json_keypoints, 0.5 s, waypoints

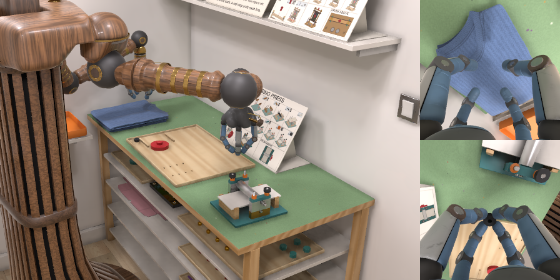R 574 -338 159, 0 0 -100, -74 67 0, 21, tips 0 -20 178, 20 0 178, 0 20 178, -21 0 178. L 665 508 137, 0 0 -100, 0 -100 0, 70, tips 0 45 179, 45 0 179, 0 -45 179, -45 0 179. Base. Camera -705 -1750 1030, 57 71 -40, 78 -62 1
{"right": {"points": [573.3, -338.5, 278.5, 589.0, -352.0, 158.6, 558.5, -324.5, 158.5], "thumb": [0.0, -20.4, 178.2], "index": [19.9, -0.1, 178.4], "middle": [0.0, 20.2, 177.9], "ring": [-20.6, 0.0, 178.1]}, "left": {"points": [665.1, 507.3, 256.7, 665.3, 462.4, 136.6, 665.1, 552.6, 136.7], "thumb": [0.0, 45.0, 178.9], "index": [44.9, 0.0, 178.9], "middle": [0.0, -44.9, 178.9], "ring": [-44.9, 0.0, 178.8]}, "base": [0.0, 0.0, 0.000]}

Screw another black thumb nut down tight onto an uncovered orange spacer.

{"right": {"points": [535.1, -419.8, 277.1, 548.0, -419.0, 157.1, 522.1, -419.7, 157.1], "thumb": [0.0, -16.0, 176.1], "index": [13.5, -0.1, 175.3], "middle": [0.1, 14.4, 175.0], "ring": [-14.3, 0.3, 175.0]}, "left": {"points": [664.6, 506.9, 256.9, 664.5, 462.0, 136.9, 665.0, 552.1, 137.0], "thumb": [0.0, 44.9, 179.2], "index": [45.2, 0.0, 179.2], "middle": [0.0, -45.2, 179.2], "ring": [-45.1, 0.0, 179.2]}, "base": [-0.3, 0.4, 0.000]}
